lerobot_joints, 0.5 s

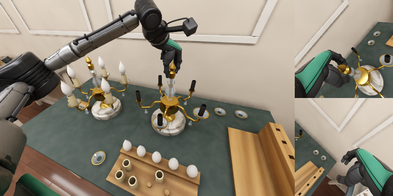R joints 138 61 -94 84 98 -86 13, 540 -329 466, 1 0 -100, 98 20 1, 41, tips 15 19 124, 23 75 125, 6 75 125, -10 40 66, -22 39 60. L joints 99 47 -71 104 72 -80 39, 559 122 301, 0 0 -100, -95 30 0, 30, tips 16 -24 124, 24 -70 126, 7 -69 125, -9 -41 60, -22 -40 54. Torso joints 220. Base. Head 23 32. Camera 149 35 520, 69 33 -64, 38 -92 -6
{"right_j1.pos": 138.2, "right_j2.pos": 61.5, "right_j3.pos": -94.2, "right_j4.pos": 84.1, "right_j5.pos": 97.8, "right_j6.pos": -85.6, "right_j7.pos": 12.8, "right_grip.pos": 43, "right_thumb_x.pos": 15.3, "right_thumb_y.pos": 18.6, "right_thumb_z.pos": 124.5, "right_index_x.pos": 23.4, "right_index_y.pos": 74.9, "right_index_z.pos": 125.5, "right_middle_x.pos": 6.3, "right_middle_y.pos": 74.9, "right_middle_z.pos": 125.3, "right_ring_x.pos": -10.0, "right_ring_y.pos": 40.2, "right_ring_z.pos": 66.2, "right_little_x.pos": -21.6, "right_little_y.pos": 38.6, "right_little_z.pos": 59.7, "left_j1.pos": 99.4, "left_j2.pos": 46.6, "left_j3.pos": -71.1, "left_j4.pos": 103.6, "left_j5.pos": 71.7, "left_j6.pos": -79.6, "left_j7.pos": 38.6, "left_grip.pos": 31, "left_thumb_x.pos": 15.7, "left_thumb_y.pos": -24.4, "left_thumb_z.pos": 124.3, "left_index_x.pos": 24.2, "left_index_y.pos": -69.6, "left_index_z.pos": 125.7, "left_middle_x.pos": 6.5, "left_middle_y.pos": -68.6, "left_middle_z.pos": 125.1, "left_ring_x.pos": -9.5, "left_ring_y.pos": -40.7, "left_ring_z.pos": 60.1, "left_little_x.pos": -21.6, "left_little_y.pos": -40.2, "left_little_z.pos": 54.1, "t1.pos": 220.3, "forward.pos": 0.0, "left.pos": 0.0, "turn_left.pos": 0.0, "pan.pos": 22.9, "tilt.pos": 31.9}

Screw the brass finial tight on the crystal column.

{"right_j1.pos": 138.3, "right_j2.pos": 61.3, "right_j3.pos": -94.1, "right_j4.pos": 84.1, "right_j5.pos": 97.8, "right_j6.pos": -85.7, "right_j7.pos": 12.9, "right_grip.pos": 43, "right_thumb_x.pos": 15.2, "right_thumb_y.pos": 18.7, "right_thumb_z.pos": 124.5, "right_index_x.pos": 23.4, "right_index_y.pos": 75.3, "right_index_z.pos": 125.4, "right_middle_x.pos": 6.3, "right_middle_y.pos": 74.9, "right_middle_z.pos": 125.3, "right_ring_x.pos": -10.0, "right_ring_y.pos": 40.3, "right_ring_z.pos": 66.4, "right_little_x.pos": -21.4, "right_little_y.pos": 38.6, "right_little_z.pos": 59.7, "left_j1.pos": 103.9, "left_j2.pos": 39.1, "left_j3.pos": -76.2, "left_j4.pos": 103.4, "left_j5.pos": 60.7, "left_j6.pos": -96.9, "left_j7.pos": 73.2, "left_grip.pos": 32, "left_thumb_x.pos": 15.1, "left_thumb_y.pos": -23.8, "left_thumb_z.pos": 124.3, "left_index_x.pos": 23.8, "left_index_y.pos": -69.4, "left_index_z.pos": 125.7, "left_middle_x.pos": 6.5, "left_middle_y.pos": -68.8, "left_middle_z.pos": 125.0, "left_ring_x.pos": -9.5, "left_ring_y.pos": -40.4, "left_ring_z.pos": 65.8, "left_little_x.pos": -20.9, "left_little_y.pos": -38.4, "left_little_z.pos": 57.9, "t1.pos": 219.7, "forward.pos": 0.1, "left.pos": 0.0, "turn_left.pos": 0.0, "pan.pos": 22.9, "tilt.pos": 31.9}
